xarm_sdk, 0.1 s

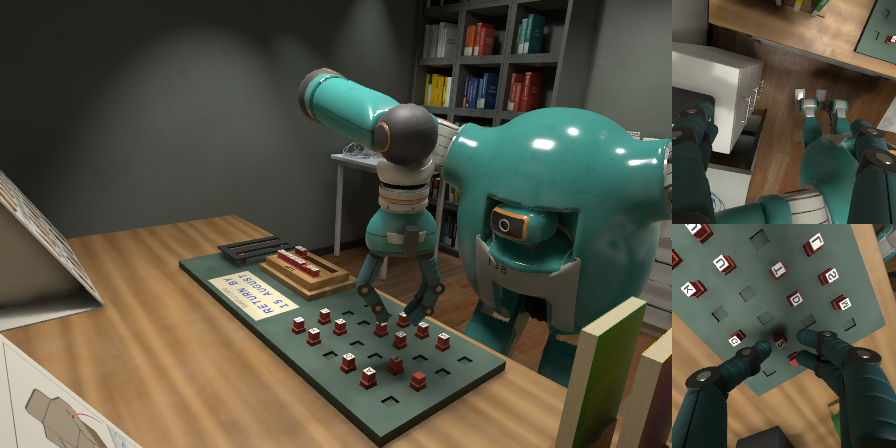R 526 -47 96, -7 1 -100, -74 68 5, 23, tips 0 -21 146, 12 20 147, -12 19 146. L 329 277 322, 0 -1 -100, -1 -100 1, 126, tips 0 75 145, 12 -74 147, -12 -74 147. Base. Camera 1002 219 376, -75 -60 -29, -63 77 4
right.set_servo_cartesian([526.3, -47.5, 96.0, 176.9, -2.3, -132.4])
right.set_gripper_position(158)
right.move_thumb(0.0, -20.9, 145.8)
right.move_index(11.5, 20.1, 147.1)
right.move_middle(-11.5, 19.1, 146.1)
left.set_servo_cartesian([328.8, 276.9, 321.6, 179.6, 0.0, -0.6])
left.set_gripper_position(850)
left.move_thumb(0.0, 75.1, 145.4)
left.move_index(11.5, -74.0, 146.5)
left.move_middle(-11.5, -74.1, 146.5)
base.move(0.0, 0.0, 0.0)

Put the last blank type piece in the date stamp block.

right.set_servo_cartesian([544.9, -6.9, 86.0, 177.1, -2.0, -132.4])
right.set_gripper_position(162)
right.move_thumb(0.0, -20.8, 145.9)
right.move_index(11.5, 20.3, 147.0)
right.move_middle(-11.5, 18.9, 146.0)
left.set_servo_cartesian([329.1, 277.2, 321.6, 179.5, 0.0, -0.5])
base.move(0.1, 0.0, 0.0)
